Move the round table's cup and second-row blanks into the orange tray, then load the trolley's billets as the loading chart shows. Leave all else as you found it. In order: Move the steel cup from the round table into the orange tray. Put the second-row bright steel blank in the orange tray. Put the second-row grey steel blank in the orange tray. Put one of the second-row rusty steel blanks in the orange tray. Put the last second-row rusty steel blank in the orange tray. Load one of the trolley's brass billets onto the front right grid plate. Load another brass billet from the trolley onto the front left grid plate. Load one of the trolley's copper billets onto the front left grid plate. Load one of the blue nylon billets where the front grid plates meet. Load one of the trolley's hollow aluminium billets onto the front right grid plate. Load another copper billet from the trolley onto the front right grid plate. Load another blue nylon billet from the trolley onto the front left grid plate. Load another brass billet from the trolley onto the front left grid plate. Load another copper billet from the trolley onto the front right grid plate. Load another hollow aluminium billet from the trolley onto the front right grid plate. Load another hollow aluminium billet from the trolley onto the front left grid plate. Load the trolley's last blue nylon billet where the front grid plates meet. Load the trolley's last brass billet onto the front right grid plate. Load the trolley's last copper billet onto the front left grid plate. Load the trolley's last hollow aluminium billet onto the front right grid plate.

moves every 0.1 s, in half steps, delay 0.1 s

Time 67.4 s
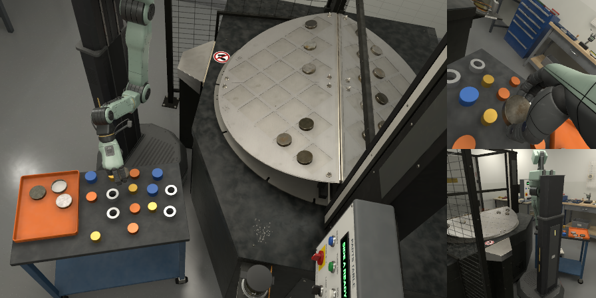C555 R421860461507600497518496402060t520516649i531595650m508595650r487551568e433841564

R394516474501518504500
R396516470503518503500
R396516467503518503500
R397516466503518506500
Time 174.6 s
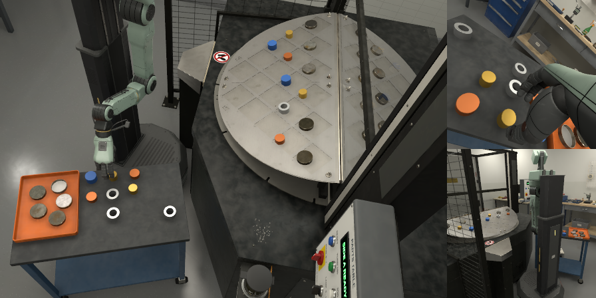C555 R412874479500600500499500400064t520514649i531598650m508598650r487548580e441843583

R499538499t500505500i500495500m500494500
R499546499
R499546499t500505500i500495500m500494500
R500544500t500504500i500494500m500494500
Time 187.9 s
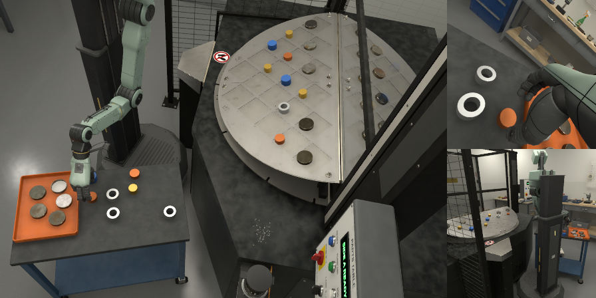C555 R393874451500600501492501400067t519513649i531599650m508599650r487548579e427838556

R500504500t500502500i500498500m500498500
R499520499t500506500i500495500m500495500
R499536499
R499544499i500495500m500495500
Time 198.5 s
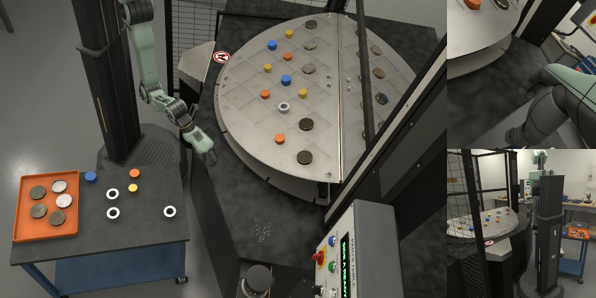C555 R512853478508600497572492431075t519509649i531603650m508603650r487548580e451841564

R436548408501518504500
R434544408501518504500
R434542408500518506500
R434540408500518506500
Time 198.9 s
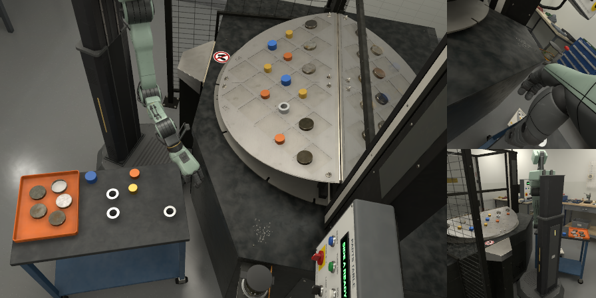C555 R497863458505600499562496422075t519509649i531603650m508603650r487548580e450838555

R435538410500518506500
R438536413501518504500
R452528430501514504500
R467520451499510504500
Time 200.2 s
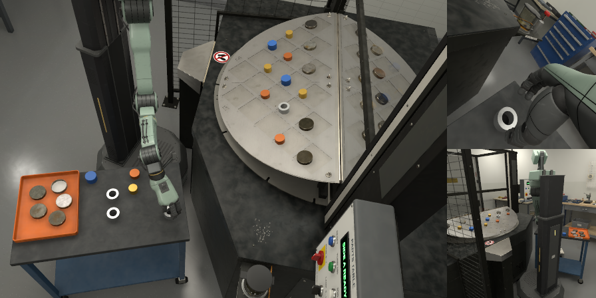C555 R480874434500600500549500413075t519509649i531603650m508603650r487548580e448833541

hold
hold
R499520499t500503500i500496500m500497500
R499538499t500505500i500495500m500495500
R499546499i500495500m500495500
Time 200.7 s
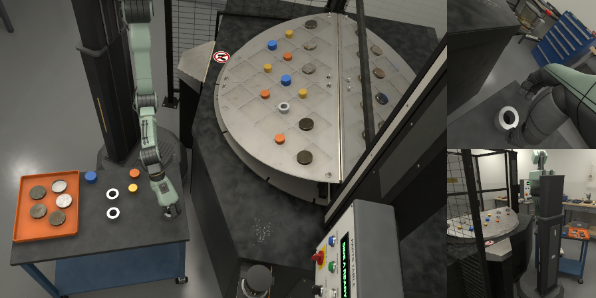C555 R480878434500600500549500413070t519511649i531600650m508600650r487548580e448833542

R499546499t500504500i500495500m500495500
R500544500t500504500i500495500m500495500
R500538500t500504500i500495500m500495500
R500528500t500504500i500495500m500495500
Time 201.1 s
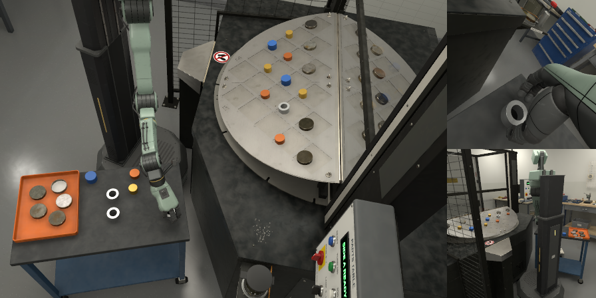C555 R480888434500600500549500413059t519516649i531594650m508594650r487548580e448834542

R500518500t500504500i500495500m500495500
R500508500t500504500i500495500m500495500
Rt500504500i500495500m500495500
Rt500504500i500495500m500495500
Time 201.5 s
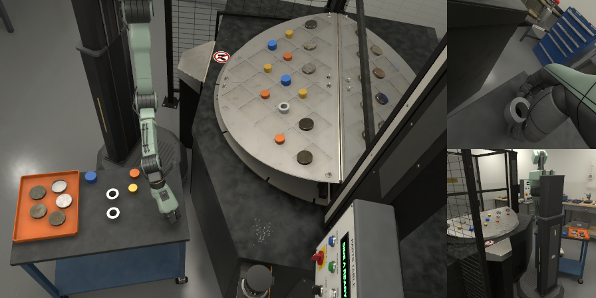C555 R480890433500600500549500413049t519520649i531587650m508588650r487548580e448834542

Rt500501500i500499500m500499500
Rt501514498i499494499m500494498r500500498
Rt502529493i499488497m500488495r500500496
Rt503539489i498482496m499482494
R500500500r500500496
Rt503538489i498480495m499480494r500500497
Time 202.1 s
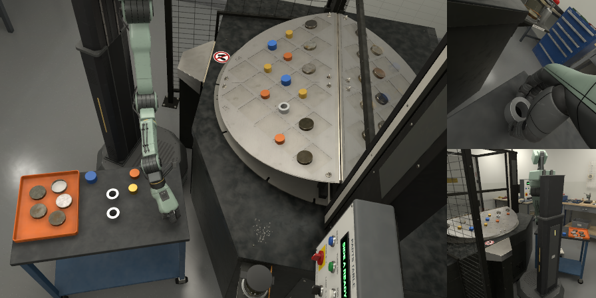C555 R480890433500600500549500413045t520523648i531587650m508587650r487548576e448834543

Rr500500497
R500496500r500501497
R501480501
R501458501r500501497
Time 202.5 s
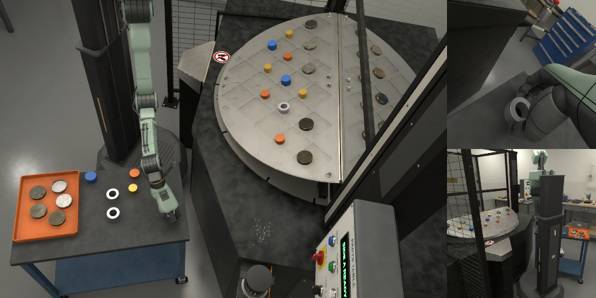C555 R480888434500600500549500413045t520523649i531586650m508587650r487549572e448834543

R504428504
R511410511500498500500r500501497
R533418532500492497500
R557438553499488496500
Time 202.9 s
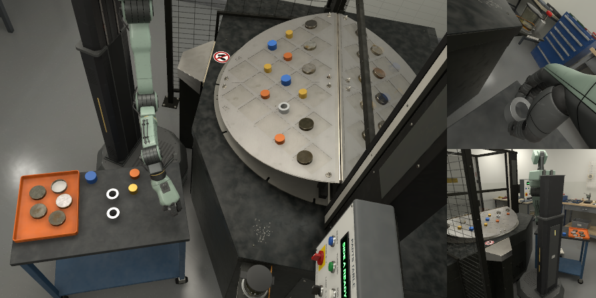C555 R483872437501600499551499414045t519523649i531586650m508587650r487550568e449834543

R570450566499486496500r500502499
R572456569499484496500
R572458569499484496500
R572460569500484494500
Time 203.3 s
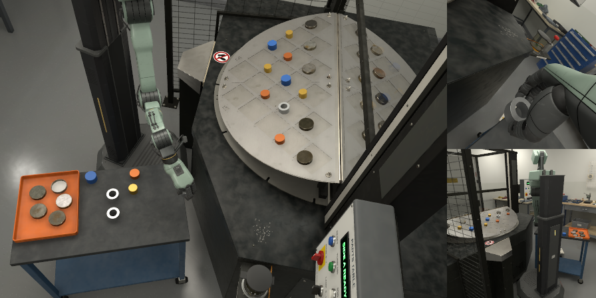C555 R499861452504600497560495420045t519523649i531586650m508587650r487552567e451837551

R572458569499484493500
R574458570499484493500
R572456569499484496500
R571456568499484496500
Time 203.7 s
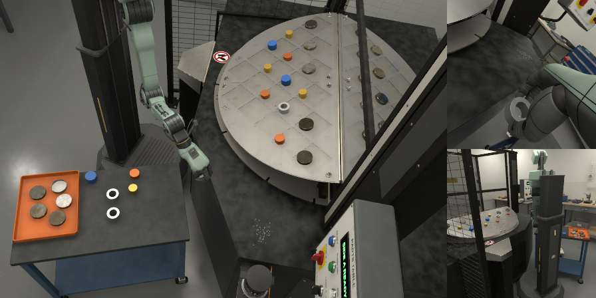C555 R515852466508600495569491428045t519523649i531586650m508587650r487552567e454838556

R571454568500486494500
R571454568500486494500
R573454566497484494500
R571454568497484494500
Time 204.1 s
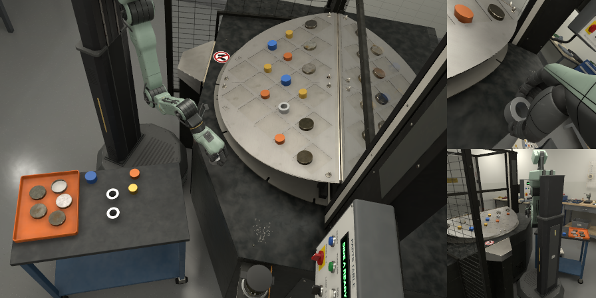C555 R531842481512599494576487436045t519523649i531586650m508587650r487552567e459838559

R572456569500484494500
R572460569500484494500
R574466568499484493500
R574472570497484494500
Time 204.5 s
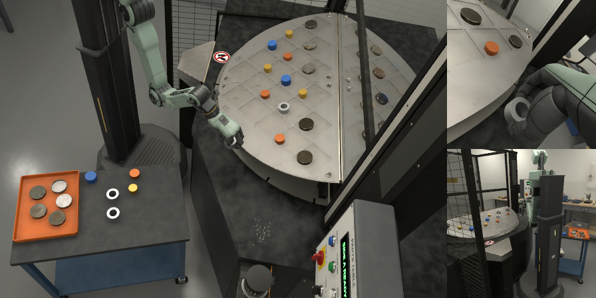C555 R547833496516598494582483446045t519523649i531586650m508587650r487552567e465837560

R575476572497484494500
R577482573497484494500
R577486573499484493500
R575488572499482493500
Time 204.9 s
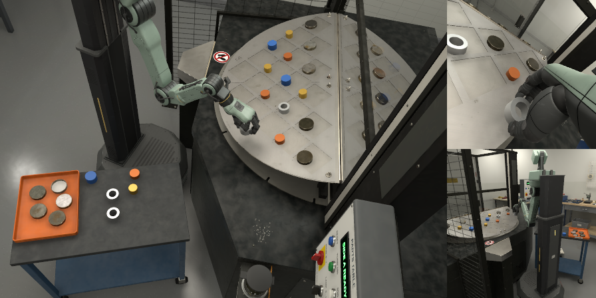C555 R564829513521598494587479456045t519522649i531586650m508587650r487552567e471836563

R577492573497482494500
R574500568497484494500
R561526549499488496500
R543552525
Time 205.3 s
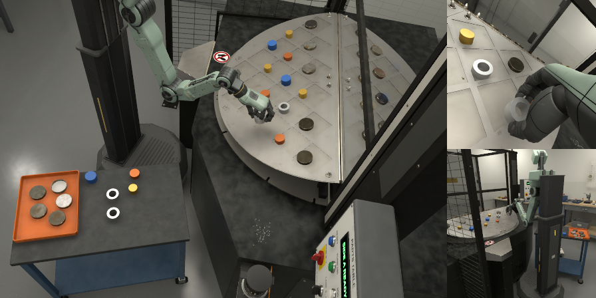C555 R580830527524597495591476467045t519522649i531586650m508587650r487552567e477835566

R524556507500498497500
R510544499
R499530499
R490520501
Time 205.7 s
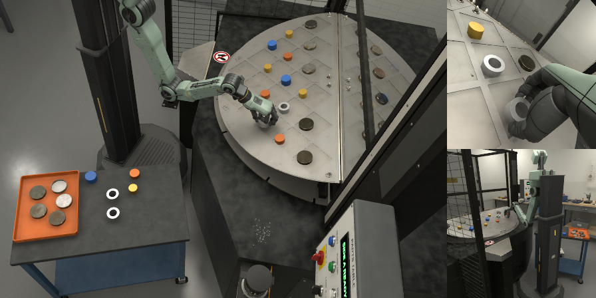C555 R583840528525597495591475468045t519522649i531586650m508587650r487552567e474837569

R487510501
R487504501
hold
R496502501
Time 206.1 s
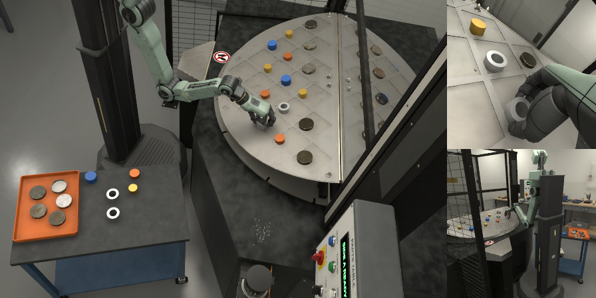C555 R582842528526597495591474468045t520523649i531586650m508587650r487552567e471838570

hold
R496502501
Rt502529493i498485496m500485495
R499502501t501510499i499495499m500495499
R500502500t500499500i500501500m500500501
Rm500501500
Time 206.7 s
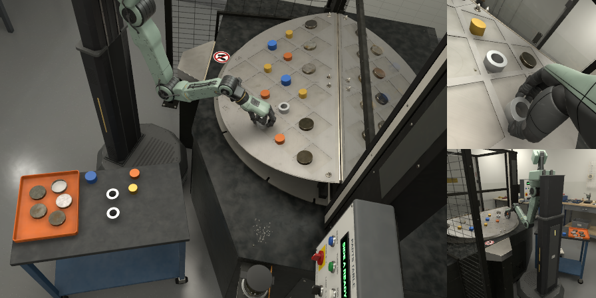C555 R582842528526597495591474468047t520521649i531587650m508588651r487552567e471838570

hold
Rt500499500i500501500m500500499
R499498501t500497500i500502500m500502500
R493478501t500494500i500506500m500506500r500498503
R484454501t500493500i499510500m500510500r500497507
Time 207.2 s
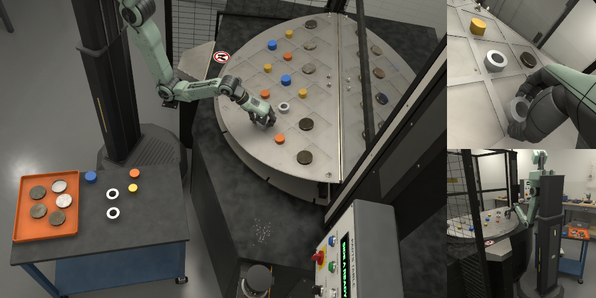C555 R581840528525597495591475468054t519518649i531591650m508592650r487552568e472837569

R463434494500504500500t500492500i499511500m500511499r500497508
R442430484501508501500t500493500i500509500m500509499r500498508
R420462463503516503500m500504500
R403502443504524504500r500500503
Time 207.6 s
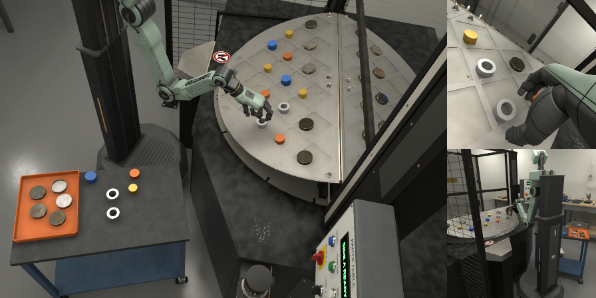C555 R569828524525597494589475462075t519510649i531603650m508603650r487548578e471837567

R396524433507526504500r500500502
R396528433506526506500
R396530433503526506500
R395530435503526506500
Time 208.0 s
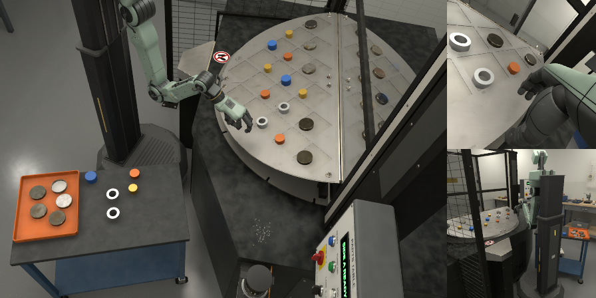C555 R543834508521598493579479442076t519509649i531603650m508603650r487548580e458841569

R396532436504528504500
R398534435504528504500
R398536435503526506500
R398536435503526506500
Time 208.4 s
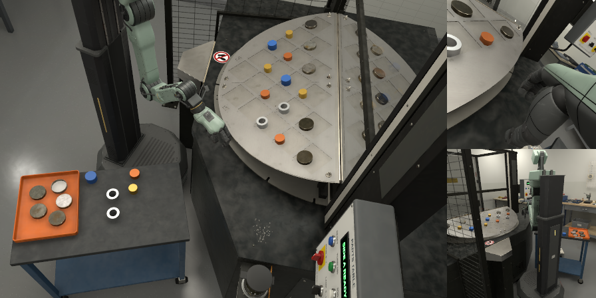C555 R523841496517598493568483429076t519509649i531603650m508603650r487548580e450842573

R398538435503528506500
R398538435503528506500
R398536435503526506500
R398536435503526506500
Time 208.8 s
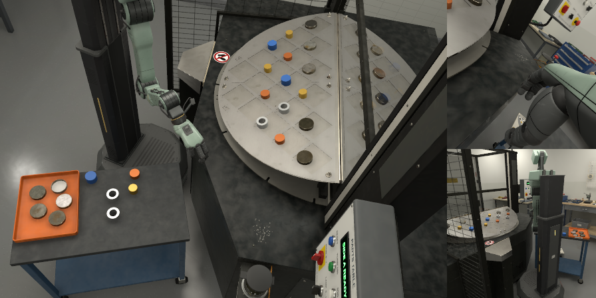C555 R501848481513599493553487416076t519509649i531603650m508603650r487548580e445843575

R396536433503528506500
R396534433503528506500
R398532435503526506500
R395532435503526506500
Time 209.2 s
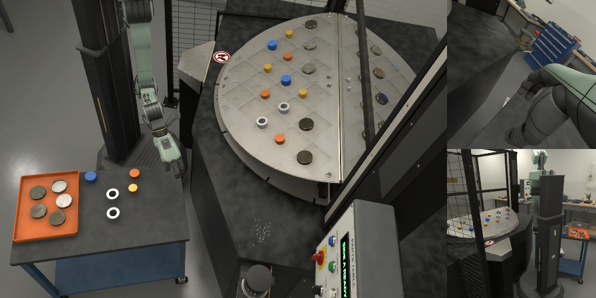C555 R478856467509599494536491407076t519509649i531603650m508603650r487548580e444842571

R395532435503528506500
R396532433503528506500
R396534433503528506500
R396532433503526506500
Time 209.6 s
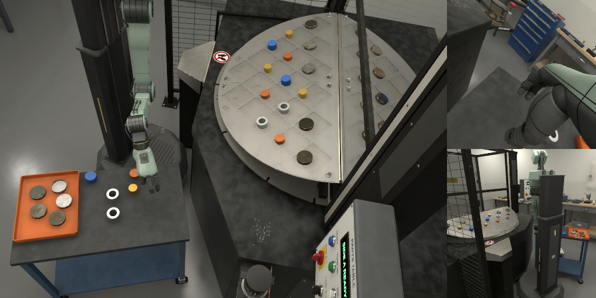C555 R455863453506600496517495401076t519509649i531603650m508603650r487548580e442841563

R395532435503526506500
R396532433503528506500
R398532435503528506500
R402528439503524506500
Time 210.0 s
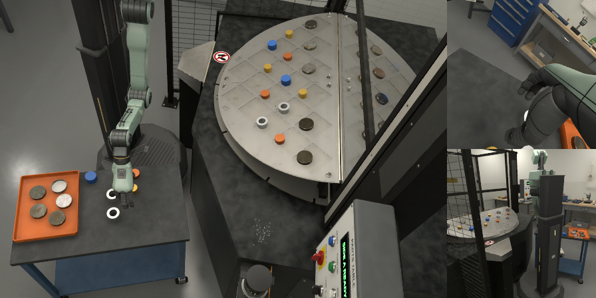C555 R432870439502600499497499400076t519509649i531603650m508603650r487548580e437838551

R420522449501520504500
R445516464500514503500
R472510483499508504500
hold
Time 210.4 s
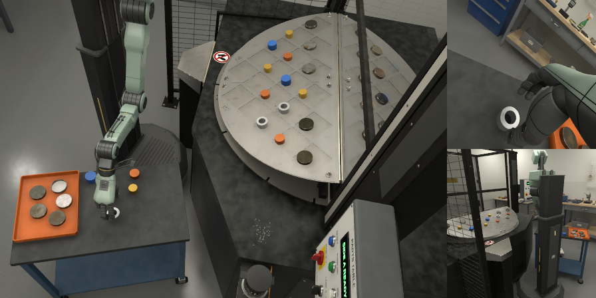C555 R420874431501600501486501401076t519509649i531603650m508603650r487548580e434834544

R500500500
hold
R500500500500500500500
hold
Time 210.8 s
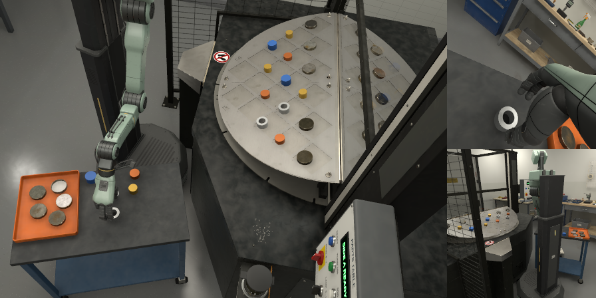C555 R420874431500600500486500401076t519509649i531603650m508603650r487548580e434835544

R500510500t500504500i500497500m500496500
R499528499t500505500i500495500m500495500
R497542497t500505500m500495500
R497546497t500504500i500495500m500495500
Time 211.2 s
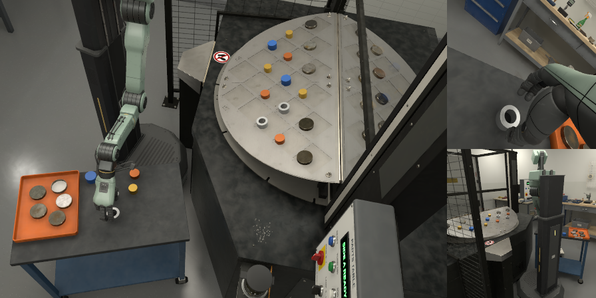C555 R419879430500600500486500401067t519513649i531599650m508599650r487548580e434835544

R499544499t500504500i500495500m500495500
R500542500t500504500i500495500m500495500
R500534500t500504500i500495500m501494500
R499524501t500504500i500495500m501494500
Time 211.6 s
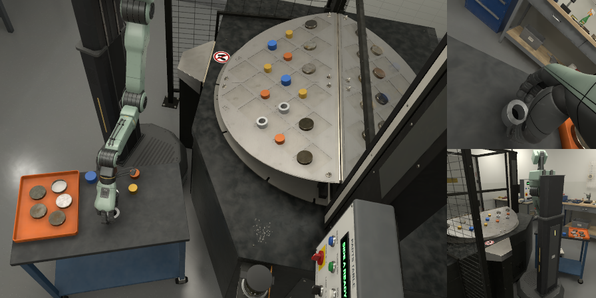C555 R419888430500600500486500401057t520517649i531593650m508593650r487548580e434835545

R499512501t500504500i500495500m500494500
R500504500t500504500i500494500m500494500
Rt500499500i500494500m500499500
Ri500494500
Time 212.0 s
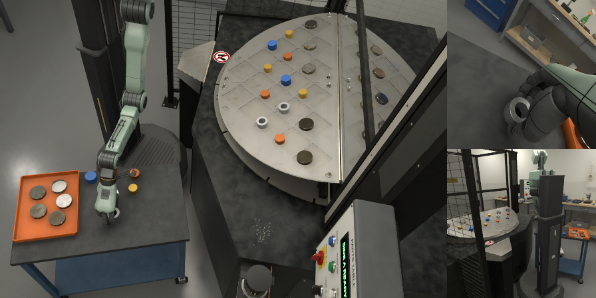C555 R419890430500600500486500401049t520519649i531587650m508588651r487548580e434835545

Rt500508499i499497499m500495498
Rt502524496i499491498m499488497r500500497
Rt503538491i498485496m499483494r500500496
Rt503540489i498483495m499482493
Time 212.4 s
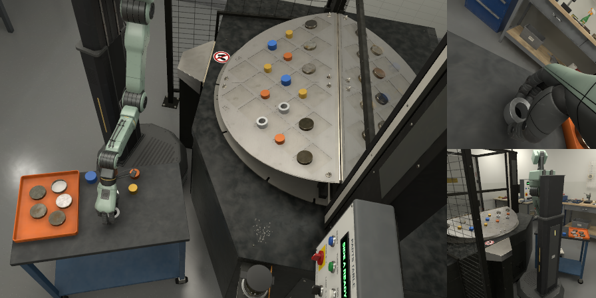C555 R419890430500600500486500401046t520521649i531586650m508586650r487548577e434835545

Rt503540489i498481495m500480493r500500496
hold
Rr500500497
Rr500501497
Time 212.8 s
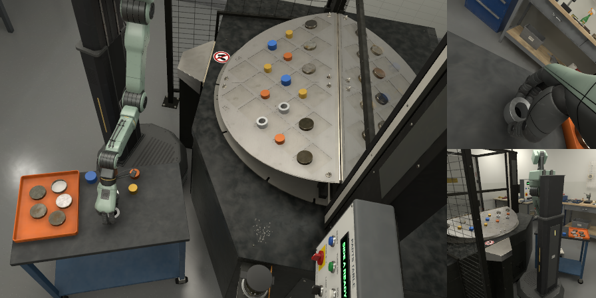C555 R419890430500600500486500401045t520521649i532585650m509586650r487548573e434835545

R501496501
R501478501r500501497
R501456501
R506426506500498500500r500501497
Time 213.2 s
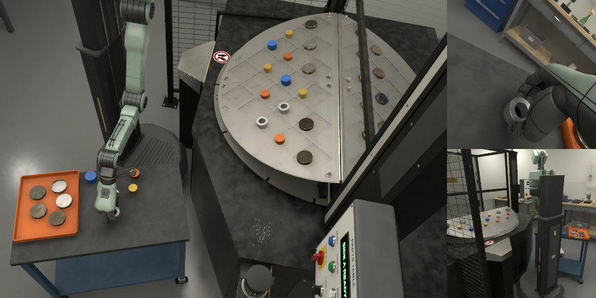C555 R419885430500600500486500401045t520521649i532585650m509586650r487549570e434835545

R515410519500494500500
R539430543499486499500
R561460569499480499500r499502499
R572476583499476499500
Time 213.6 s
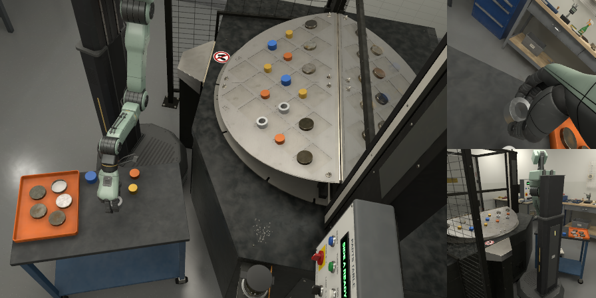C555 R427871439500600498495498400045t520521649i532585650m509586650r487551568e436838552

R574480585497474497500
R574484582497474497500
R577484579499474499500
R584484575500474497500
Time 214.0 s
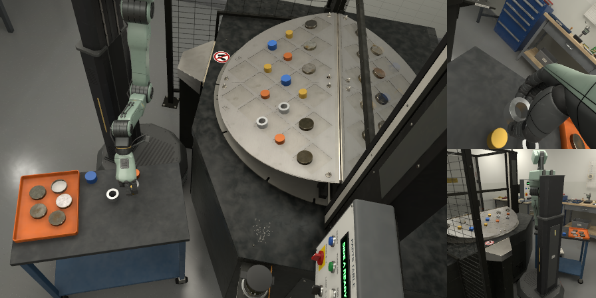C555 R444866457501600495514495401045t520521649i532585650m509586650r486552567e440842569

R588484568499474496500
R592482561497474497500
R595482555497476497500
R601482547499476496500
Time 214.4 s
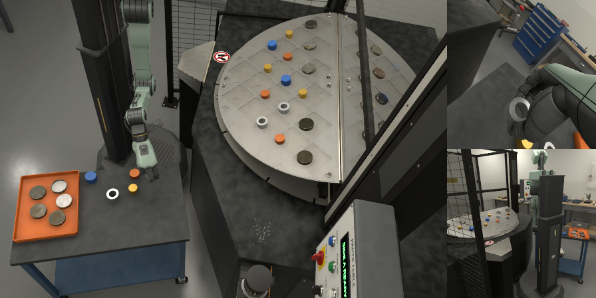C555 R464862471504600493532492406045t520521649i532585650m509586650r486552567e442843580

R604482541500476497500
R604482538499476499500
R604482538497476497500
R601480544499478496500
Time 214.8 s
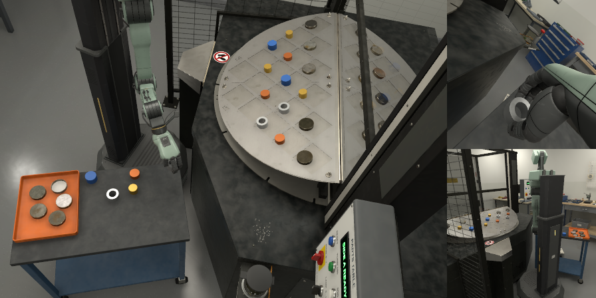C555 R486858479505600492548490413045t520521649i532585650m509586650r486552567e442843581

R598478550499478496500
R592476558497478497500
R588472565497480497500
R581472572499482496500
